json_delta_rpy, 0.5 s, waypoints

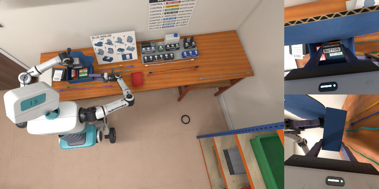R 459 -168 914, 15 99 -2, -1 -2 -100, 73. L 540 -69 993, 24 2 -97, 3 -100 -1, 80. Base. Camera -200 -592 2217, 32 -3 -95, -10 -100 0

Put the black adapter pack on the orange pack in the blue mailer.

{"right": {"position": {"x": -0.2, "y": 0.4, "z": 0.8}, "rotation": {"roll": 0.6, "pitch": -0.3, "yaw": 0.0}, "grip": 0.50}, "left": {"position": {"x": 4.8, "y": -14.9, "z": -59.6}, "rotation": {"roll": -0.2, "pitch": -0.4, "yaw": -0.1}, "grip": 0.74}}
